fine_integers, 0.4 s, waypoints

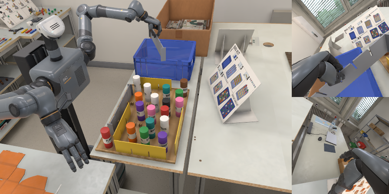R 482 -478 1229, 0 0 -100, 87 -49 -1, 96, tips 17 -13 122, 29 106 123, 6 107 125, -18 107 121. L 432 513 1203, 6 1 -100, -89 -46 -6, 0, tips 17 -39 123, 24 -55 125, 6 -53 124, -14 -43 56. Camera 957 -864 1895, -33 70 -63, 93 36 -8
48196,-47806,122867,-27068,-15815,29,9600,1687,-1270,12194,2906,10596,12350,560,10700,12461,-1797,10679,12108,43228,51309,120309,-26425,16148,-725,0,1727,-3943,12287,2417,-5470,12454,560,-5305,12446,-1359,-4315,5604

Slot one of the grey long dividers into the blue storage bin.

48176,-47835,122911,-27057,-15880,94,9600,1682,-1267,12195,2905,10593,12351,560,10697,12462,-1797,10676,12109,44180,57081,120309,-29365,9750,-426,0,1999,-6333,11155,2316,-4137,11900,560,-4086,11768,-1344,-4272,5639
